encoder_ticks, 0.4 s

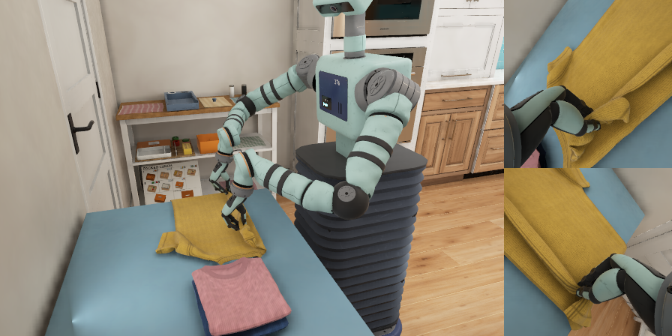R joints 54 42 -66 102 75 -93 96, 434 -116 30, -38 -1 -93, 92 3 -38, 0, tips 13 30 105, 18 40 105, 3 39 105. L joints 37 33 -42 101 70 -110 87, 440 132 35, -37 0 -93, -93 2 37, 0, tips 13 -28 105, 18 -41 105, 6 -41 105. Torso joints 277. Base. Camera 633 992 588, -24 -89 -39, -96 27 -2
2657,2524,1292,3204,2896,991,3136,0,13,30,105,18,40,105,3,39,105,2471,2418,1565,3202,2842,794,3040,0,13,-28,105,18,-41,105,6,-41,105,277,0,0,2048

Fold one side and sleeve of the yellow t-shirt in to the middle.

2670,2536,1297,3225,2915,973,3151,0,16,61,90,15,21,94,5,29,99,2481,2425,1573,3221,2865,768,3059,0,17,-60,91,15,-22,95,4,-32,100,268,0,0,2048
